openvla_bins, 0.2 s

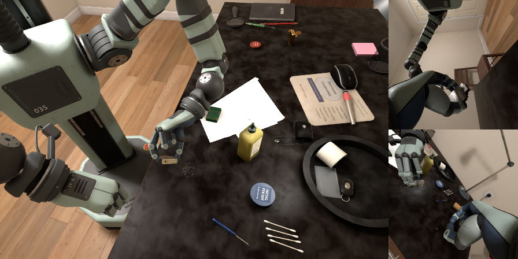R -148 139 434, 11 60 79, 98 6 -18, 0, tips 15 31 90, 16 44 92, 5 38 52, -9 36 47. L -65 66 555, -5 100 5, 93 3 36, 31, tips 13 -18 105, 20 -61 105, 6 -61 106, -9 -36 47. Camera 603, -9 -60 -80

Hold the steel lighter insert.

129 126 125 127 125 112 1 128 128 128 128 128 128 128 128 128 128 128 128 106 145 112 109 145 141 50 128 128 128 128 128 128 128 128 128 128 128 128
